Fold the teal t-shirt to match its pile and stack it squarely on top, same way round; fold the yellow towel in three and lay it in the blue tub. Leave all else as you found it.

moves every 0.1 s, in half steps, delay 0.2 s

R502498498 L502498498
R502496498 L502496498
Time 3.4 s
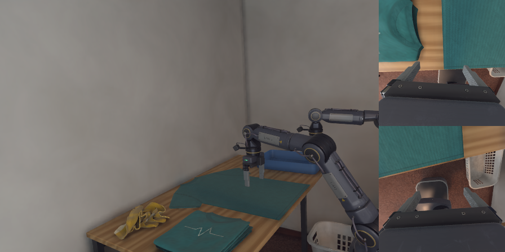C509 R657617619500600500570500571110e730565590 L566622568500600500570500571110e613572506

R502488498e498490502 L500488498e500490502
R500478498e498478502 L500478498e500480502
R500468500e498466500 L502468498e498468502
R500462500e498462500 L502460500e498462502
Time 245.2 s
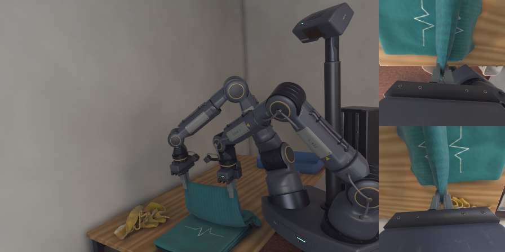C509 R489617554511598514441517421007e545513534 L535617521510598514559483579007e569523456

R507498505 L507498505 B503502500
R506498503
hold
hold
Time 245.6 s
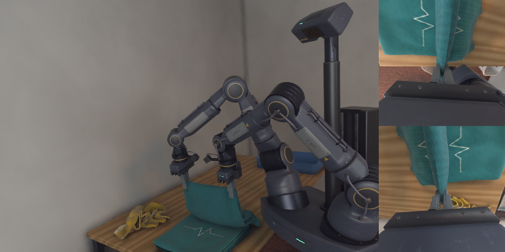C509 R489617555511598514441517421007e545513534 L534617521510598514559483579007e568523456

hold
hold
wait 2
R499500494502500498500 L499500494502500498500
R494502485504500499500 L494502485
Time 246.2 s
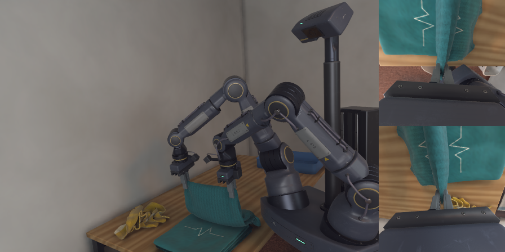C509 R489617555511598514441517421007e545513534 L535617521510598514559483579007e568523455

R485504476507500497500 L485506476505500497500
R482506471507500495500 L482508471507500495500
R480510471507500495500 L480510471509500495500
R480512469507500495500 L480512471509500495500
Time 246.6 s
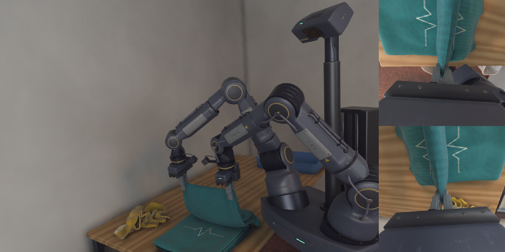C509 R486619551513598517442522422007e541515529 L532619517513598517559479578007e566524452

R482512469507500495500 L482514469507500495500
R482512469507500495500 L482514469507500495500
R482514471507500495500 L482514471507500495500
R480516471509500495500 L480514471507498495500
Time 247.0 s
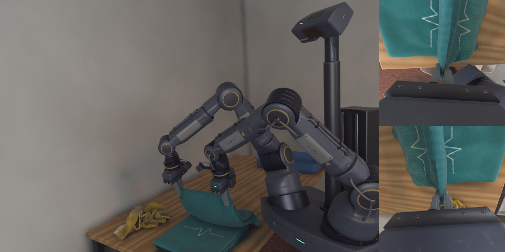C509 R482622545516596522442527423007e536520523 L527622511516596522558473577007e562527446

R482516471509500495500 L480516471507498495500
R482516473509500495500e475536462 L482518471509500493500
R484518473507500493500 L484520473509500493500
R484520473507500493500 L484520473509500495500
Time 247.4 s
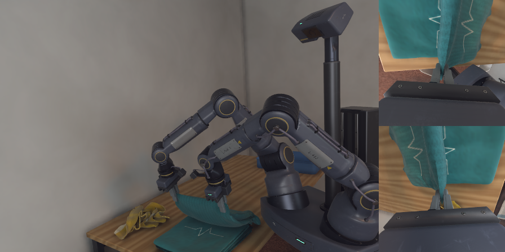C509 R477625539520594527443534425007e531527516 L523625505520594527556466576007e559531440

R483522475509500495500 L483522475507500495500
R484522473509500495500 L484522473507500495500
R484522473509498495500 L484522473507500493500
R483522475507500493500 L484522473509500495500
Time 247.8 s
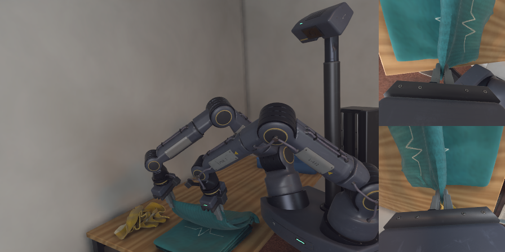C509 R473631533524591533445541427007e526534510 L518631499524591533554459573007e555536435

R483522475509500493500 L483524475509500495500
R483522475509500493500 L483524475509500493500
R484522473509500493500 L483522475509500493500
R483522475509500493500 L483522475509500493500
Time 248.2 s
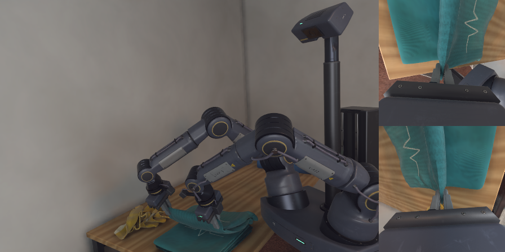C509 R469635528528588538447547429007e521543506 L515635495528588537553453571007e551543430

R485524476509500493500 L485522476509500493500
R485524478509500493500 L485524476509500493500
R485524478509500493500 L485524478511500494500
R485524478509500493500 L485524478511500494500
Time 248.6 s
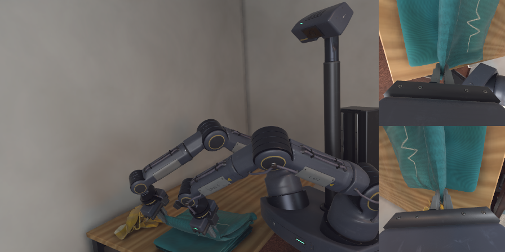C509 R466640523532584543450554432007e516554503 L511640489532584543550446568007e548550426

R488520482509500495500 L488520482509500493500
R492512487507500497500 L494514487
R497504493 L497506493502500498500
hold
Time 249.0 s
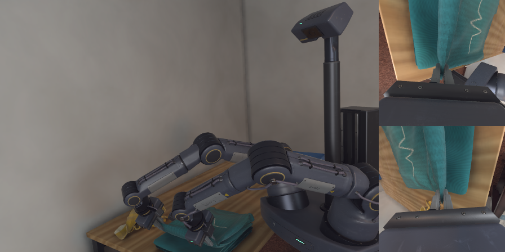C509 R463645520536580548452560436007e513564502 L509645486536580548548440564007e546558423

hold
hold
hold
hold
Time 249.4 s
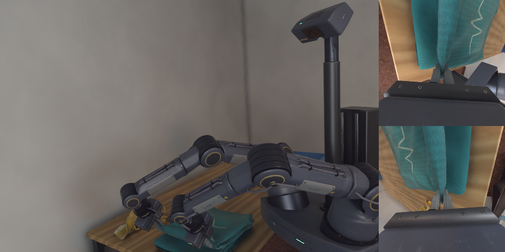C509 R462645519536580548452560436007e513565502 L508645485536580548548440564007e546558423

R502498502
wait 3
R502498500502500498500
hold
hold
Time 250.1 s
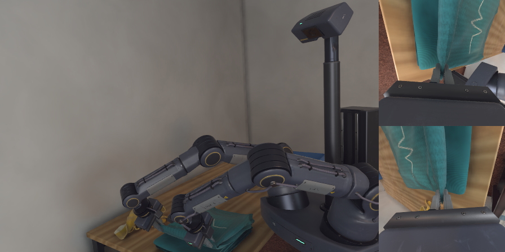C509 R462645520536580549452560436007e513565502 L508645485536580548548440564007e546558423

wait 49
R502500498 L500502498502500498500
R501504496502500498500 L498504498
R499508494505500495500 L497508495505500497500
R497510492507498495500 L497510493507500495500
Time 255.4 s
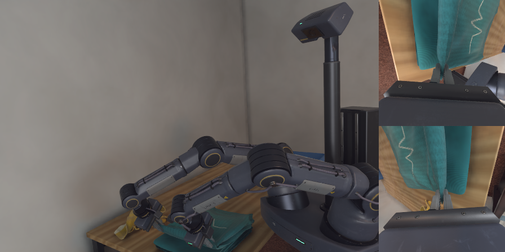C509 R462645519536579549452561437007e512567502 L508645485536579549547439564007e546559422

R497510492507498495500 L497512492507500495500
R497508492507500495500 L497510492507500495500
R499508494507500495500 L497508493
R501506496505500497500 L497504495505500497500
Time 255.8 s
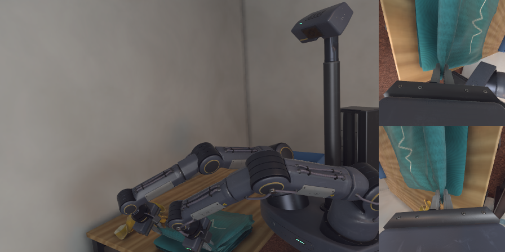C509 R461647518539576552455565439007e510575502 L507648484538576552546435561007e544564421

R502502498 L501502496
hold
hold
L502498500
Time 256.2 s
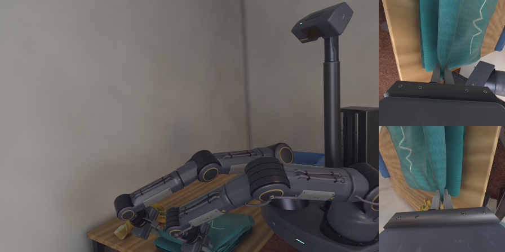C509 R461649517540574554456567441007e509579503 L506649483540574554544433559007e544566421

hold
R504498501500500500507 L502498500500500500507
hold
hold
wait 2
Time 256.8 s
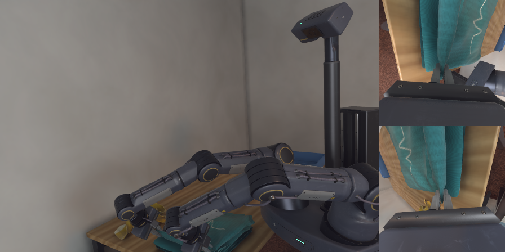C509 R461649517540574554456567440014e509579503 L506649483540574554544433559014e544566421

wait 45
R502498500500500500505 L502498500500500502505
hold
R504498501 L502498500500500500500
hold
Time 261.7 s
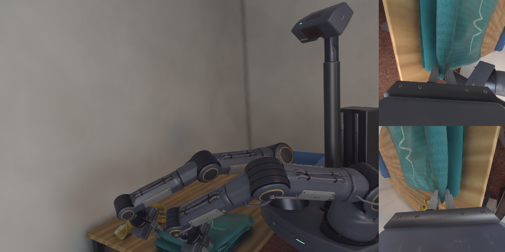C509 R461649517540574554456567441017e509579503 L506649483540574554545433560014e544566421

hold
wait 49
R497492493495500503507 L497494492495500503507
R492484487491500507508 L492486483491500507508
R485474478488500510500 L485476476486500510500
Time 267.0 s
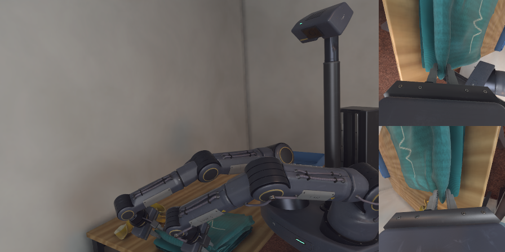C509 R461649517540574554456567440019e509579503 L506649483540574554544433560019e544565421

R482466473486500514504 L482466471484500512511
R482460471484500514500 L482462471484500512500
R485458476484500512500 L484458473486500512503
R488456482482500512500 L488456482484500514500
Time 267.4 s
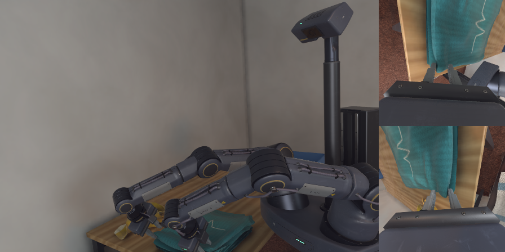C509 R457643512534581547451558435031e510572503 L503643478534582546549443566030e546558422

R494452489480500515504e520432501 L493452491480500515500
R500448498480500515500e530420502 L500450500480500515500
R506450503480500515500 L504450503480500515503
R507452507482504515500 L508452503482504515500
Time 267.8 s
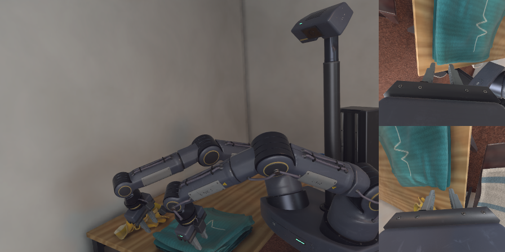C509 R454633509525591534446542427035e514558504 L500633475525591534554458573033e551547425

R510452512482508515500 L507454505482508515500
R514456518484508514500 L509458507484508512500
R515458522486508512503 L510458512486508512500
R516460527488508510500 L514460512488508510500
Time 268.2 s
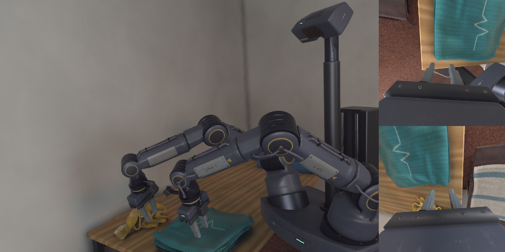C509 R456625510517596522440528425035e521542508 L501625475517596522560472575036e556536430

R518460527490508511500 L514460512488508510503
R518462529491506509500 L514462512491506509500
R518464529491506507500 L514464514491506507500
R518462531491506507500e527464524 L514464514491506507500
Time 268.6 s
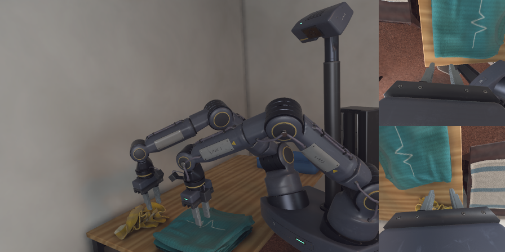C509 R459617516510599513434517427038e527531515 L503617478510599513566483574036e561529434

R518462531493506507500 L514464512491506507500
R518462531493504509500 L514464512493504507500
R520464531493504507500 L514464514493506507500
R520464529493506507500 L514464514493506507500
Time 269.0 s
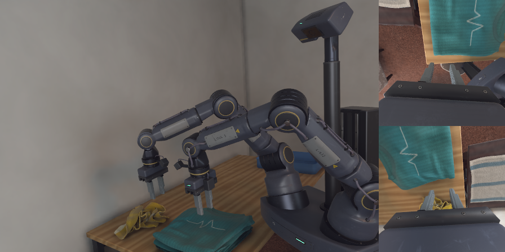C509 R462609522506600507431509429038e533523521 L506610481506600506569491572039e565525437

R518464529493506507500 L514464514493504507500
R517468525493504505500 L513470510493504505500
R512478518495502503500 L509478507495504503500
R507488509 L506488503
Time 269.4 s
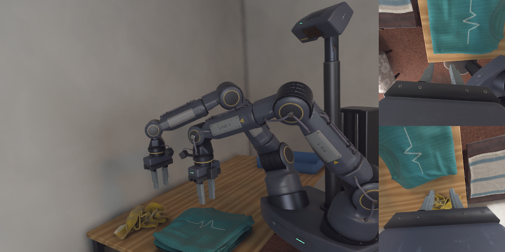C509 R465602528501600501428501431038e540517527 L508602484501600501572498570039e569521439

L504496501500500502500
hold
R502498498 L502498498
hold
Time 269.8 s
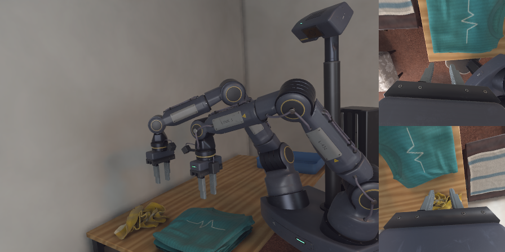C509 R466600530500600500427500431038e541516529 L509601485500600500573500569039e570520440

hold
R506508515502498502532 L517510507497498495530
R511518534 L534520517495496493500
R516532559503496505500 L553534528490492488500
R520540574505494505500 L564542534488490484500
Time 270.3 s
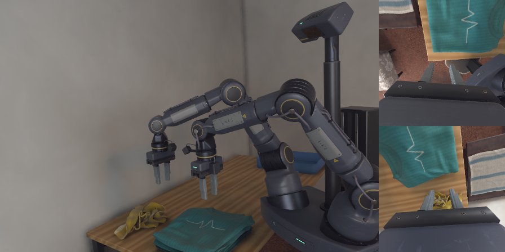C509 R467602533499600501428500430044e541515530 L512603486502600498572500570045e570520441

R521546580505492505500e499500522 L571548537486490482500
R521548580505492507500 L573550537485490482500
R519550578507492507500 L571550537483488481500
R521552578507492507500 L571552537483488479500
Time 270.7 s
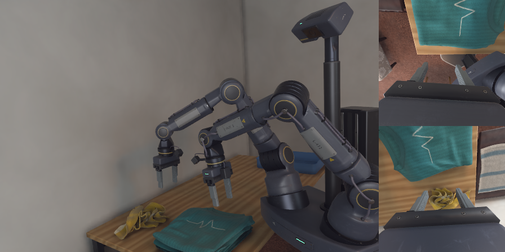C509 R471613551494600504432499426070e541515535 L527614495516598487566499575069e568522450

R520554574507490507500 L569556536483486477500
R519554565507490507500 L565556536481486475500
R517556551507490507500 L558556533481486475500
R517560537507492507500e481514532 L550558532483488479500
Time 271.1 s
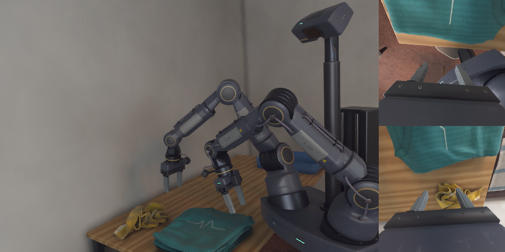C509 R474623564490599508437500422070e539516542 L539624501532592478559499581069e562529461

R517568525505494505500e476520539 L542566532490492488500
R515574518e468526540 L539574534
R514580512e460534537 L534582533e479548535
R515580510e459540534 L530584531
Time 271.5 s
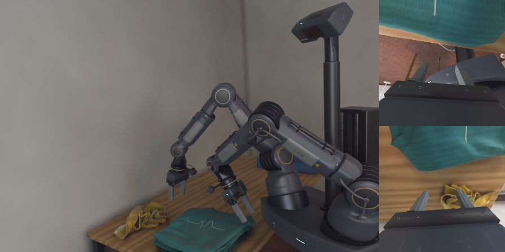C509 R477638571486599511440501420070e534520549 L548637509542586473554500584069e557539472

R502498498e498502500 L502498498500500500500
L494464487
hold
hold
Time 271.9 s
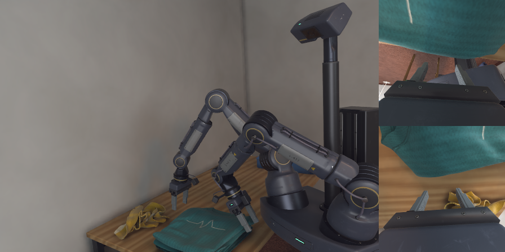C509 R477642571486598511441500420070e531522551 L550642510542586473554500584069e556541474

hold
hold
hold
R500496498 L500498498 B499500500
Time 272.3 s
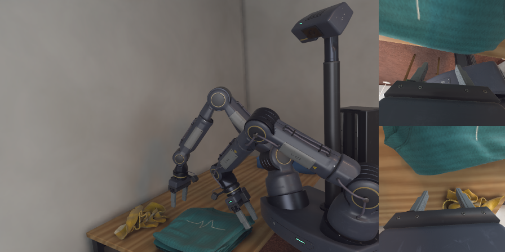C509 R477642571487599511440500420070e531522551 L550642510542586473554500584069e556541474

R494498497 L495498495 B497500500
R489498494 L489500494 B493500500
R485498492 L483500491 B490500500
R481496491 L481498491 B488500500
R475498488 L475498488 B486500500
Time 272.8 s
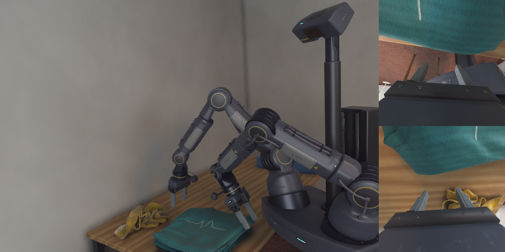C509 R477642572487599511440501420070e532523551 L550642510542586473554500584069e557542474

R473498488 L475500488 B485500500
R475498488 L475500488 B486500500
R477496489 L477500489 B487500500
R479498489 L479498489 B488500500
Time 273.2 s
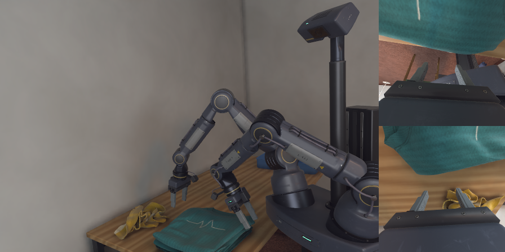C509 R477642572487599511440501420070e535525551 L550642510542586473554500584069e561544475

R485498492 L485498492 B490500500
R491498495 L491498495 B494500500
hold
hold
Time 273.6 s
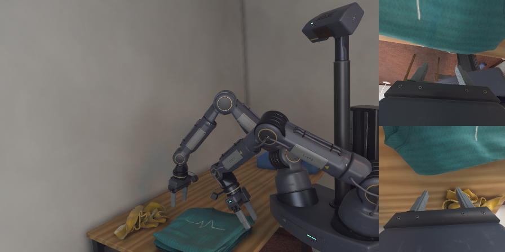C509 R477642571487599511440500420070e537527552 L550642510542586473554500584069e564545476

hold
hold
hold
R506520501 L507520505
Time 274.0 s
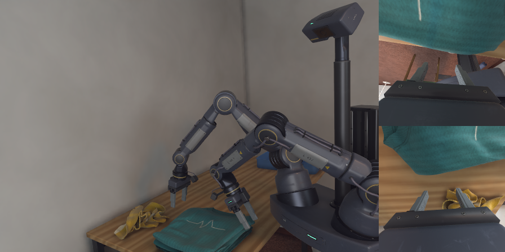C509 R477642571487599511440501420070e537527552 L550642510542586473554500584069e564545476

R508542503 L512544512
R509554505 L514558514
R507548505500500502500 L514552514
R508530503 L511532508
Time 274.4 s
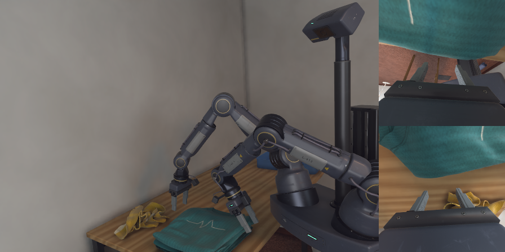C509 R478650572487599511440500420070e534530553 L551649512542586473554500584069e562549479

hold
L502498500502500502500
hold
hold
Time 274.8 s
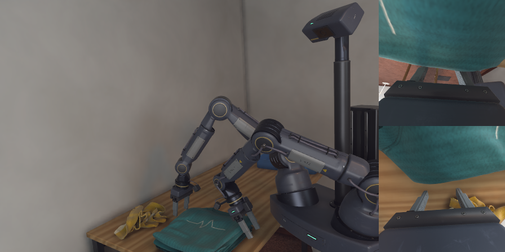C509 R478654573486598510440500420070e532532553 L552654513542587473554500584069e562552480

R505498497 L498498500
R507498495 L495498503
R511496492 L493498507502502500500
R516496490 L492498511
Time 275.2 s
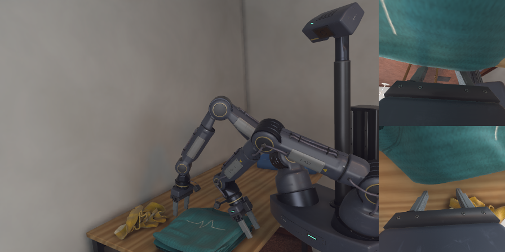C509 R479654572486598510440500420070e532532553 L552653514542587473554500584069e562552480

R518496488 L490498513502502502500
R516498488 L490500513
R516498488 L488498512502502502500
R518498488 L490498511
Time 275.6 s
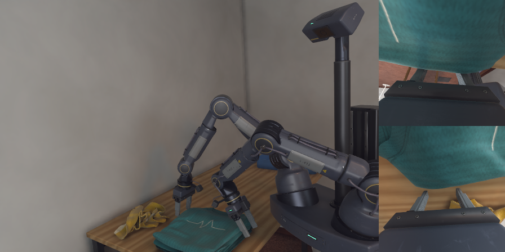C509 R482653570486598510440500420070e533531552 L549653516541587473555500584069e562553482

R516496488 L490498511502502502500
R516496488 L490498511
R514496490 L491498509500502502500
R511498492 L495498507
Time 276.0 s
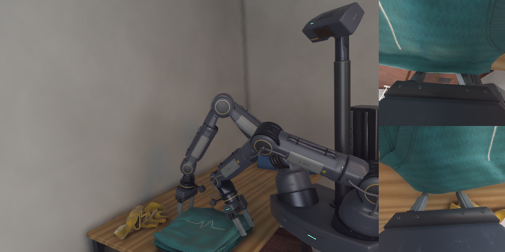C509 R485653568486598510440500420070e534529551 L547653519540588474556500583069e562555484

hold
hold
hold
hold
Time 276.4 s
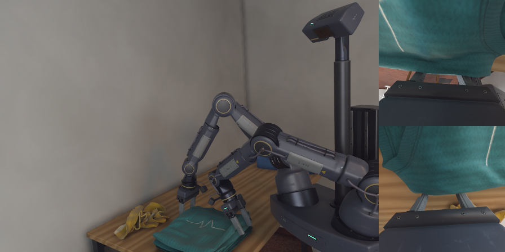C509 R486653567486598511440500420070e535529550 L546653520539588473557500583069e562556485

hold
R498484502500502500500 L509486491502500500500
R493468505498504500500 L518472485
R489448508498510500500 L516452484503502505500
R488438510498516498500e523478493 L510440489505502507500
R491434509498524498500e522480487 L496434489506502511500
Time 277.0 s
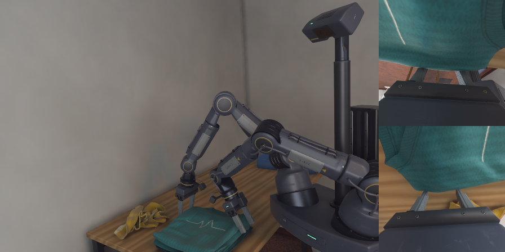C509 R484648568487599510438500422070e537526551 L548648518538589474557500582069e563550482

R493438503496530497500e520482489 L486440486508502513500
R493438503494534497500e517484492 L474438484512502516500
R493434503495534495500 L466436481512502516500
R493432503495534495500 L461434476512502516500
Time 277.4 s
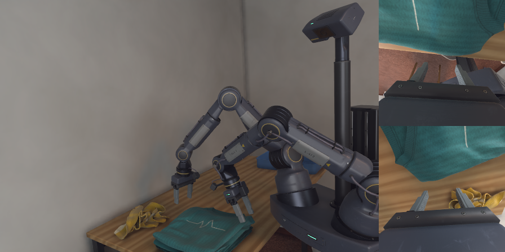C509 R482635569491599510424499436070e542522549 L545635515529593479558500581069e568538475

R493436503497534495500 L459436474512502516500
R493446503496534497500 L459444476510502516500
R494460501494534497500 L462456480510500514500
R496472501494534499500 L468470487510498514500
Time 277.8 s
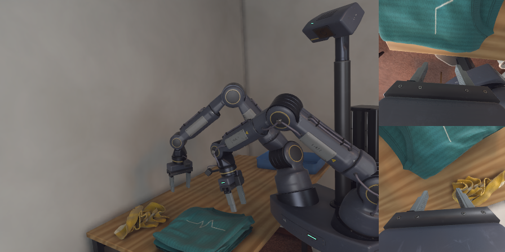C509 R480622570496600508410500456070e545519548 L536623510518597487559500580069e572530466

R498480502496534501500 L471478490508496513500
R498482500496534501500 L471482492508496513500
R496482499496534501500 L469482493508494513500
R496484497494534501500 L464484495508494513500
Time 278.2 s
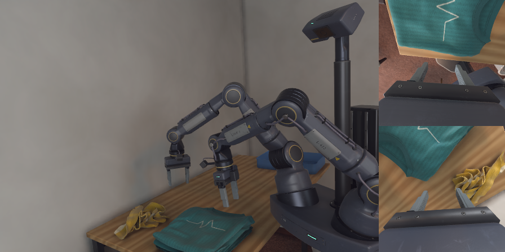C509 R479617571498600505402499483070e546519548 L528617508508600494557500582069e574527461

R496484497496534501500e496504489 L460482496508496515500
R498484500496534501500e494504489 L458482496508496515500
R498484498496534501500 L456482498508496513500
R496484499494534501500 L452484497508494513500
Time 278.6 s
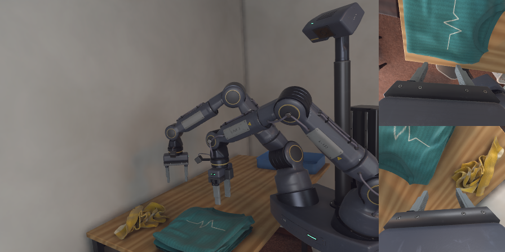C509 R478615570498600503400498504070e545520546 L521614508499600499555501584069e575526459

R496486499494534501500 L450484499508494513500
R496486501496534501500 L450484499508496513500
R496486499496534501500 L448484498510496514500
R496486497496532501500 L446484498510496516500
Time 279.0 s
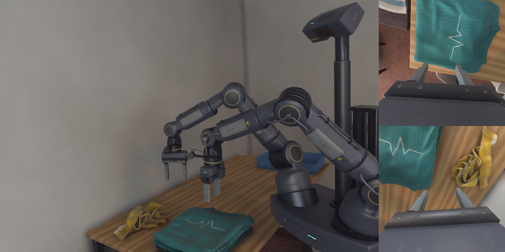C509 R476612571497600499404498529070e545520546 L510611507490599505552501586069e574527458

R496488497494532501500 L443484500508494515500
R496488499494534501500 L439484499508494513500
R496488499496534501500 L439486499508496513500
R496488497496534501500e494506489 L437486499508496515500
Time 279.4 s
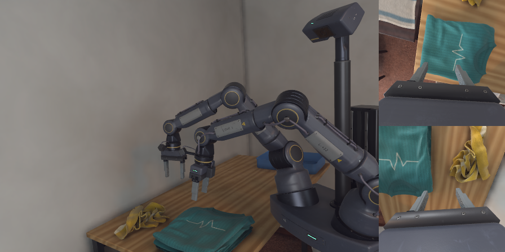C509 R475610570496600496414498551070e545520545 L498608507481598510548500588069e571529457

R496490497496532501500 L439488499508496513500
R496492499496528499500 L447488500508496511500
R498494500496520499500 L466492499505496509500
L482494499503498507500
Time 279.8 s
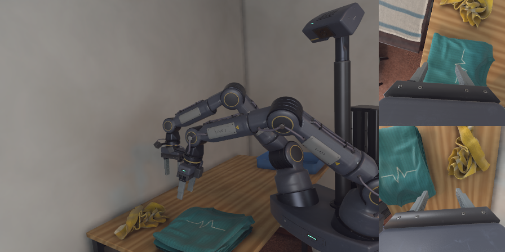C509 R474608570495600494429500570070e544521544 L484606507471594516546499589069e567534458

R502496498500504502500
hold
hold
hold
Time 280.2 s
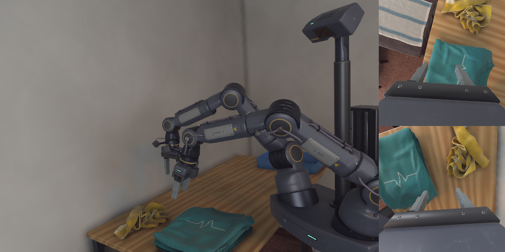C509 R473608570494600494431500573070e544521543 L483606507469594516545499589069e567535458

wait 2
R502500498e492498499 Le494498497
Re488490498 Le492492497
Re486484498 L502500498e490486499
Re486482498 Le492482503
Re484478498 Le492476503
